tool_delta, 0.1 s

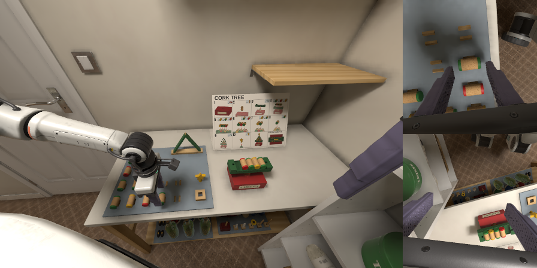R 271 184 71, 0 100 0, -94 0 35, 128. L -160 506 235, 0 100 0, 8 0 -100, 57. Base. Head 20 41. Camera 568, 0 65 76, 100 0 0

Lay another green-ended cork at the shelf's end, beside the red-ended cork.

R500500500 L501499524499500501500 B500500500
